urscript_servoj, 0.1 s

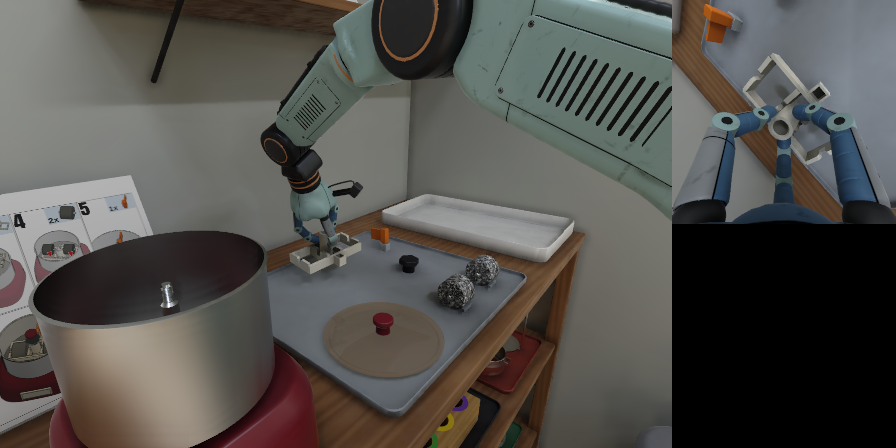R joints 22 50 60 -28 52 -94, 598 -357 97, 4 -47 -88, 4 88 -47, 24, tips 0 -18 147, 17 10 147, -20 11 146. Torso joints 262. Base. Camera 166 258 385, 52 -79 -33, -84 -54 -2
servoj([0.3781, 0.8804, 1.0487, -0.4891, 0.9048, -1.6339])
rq_move(211)
set_thumb([0.000, -0.018, 0.147])
set_index([0.017, 0.010, 0.147])
set_middle([-0.020, 0.011, 0.146])
set_torso([0.262])
set_base([0.000, 0.000, 0.0000])

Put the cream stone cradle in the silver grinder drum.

servoj([0.3891, 0.8148, 1.0760, -0.4083, 0.9448, -1.5486])
rq_move(239)
set_thumb([0.000, -0.011, 0.144])
set_index([0.006, 0.003, 0.141])
set_middle([-0.010, 0.006, 0.141])
